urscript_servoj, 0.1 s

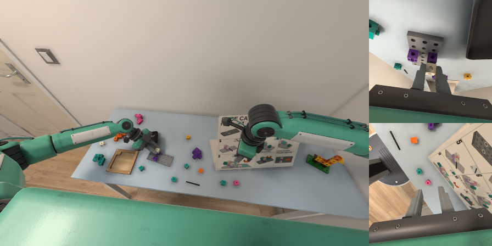R joints 74 50 -82 136 80 -94 14, 390 -177 1005, 1 0 -100, 94 -34 0, 32. L joints 46 58 -75 102 107 -54 -77, 468 203 832, -14 -67 -73, 98 -20 0, 19. Torso joints 701. Base. Head 6 50. Camera 130 9 1488, 64 7 -77, 11 -99 0
servoj([1.2967, 0.8749, -1.4335, 2.3699, 1.3882, -1.6387, 0.2494]) # right
rq_move(181) # right
servoj([0.8000, 1.0152, -1.3175, 1.7863, 1.8633, -0.9391, -1.3509]) # left
rq_move(210) # left
set_torso([0.701])
set_base([0.000, 0.000, 0.0000])
set_head([0.1099, 0.8729])

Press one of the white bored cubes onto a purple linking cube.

servoj([1.2974, 0.8738, -1.4330, 2.3669, 1.3901, -1.6390, 0.2475]) # right
servoj([0.8036, 1.0035, -1.3357, 1.7717, 1.8469, -0.9351, -1.3458]) # left
rq_move(255) # left
set_base([0.000, 0.000, -0.0003])
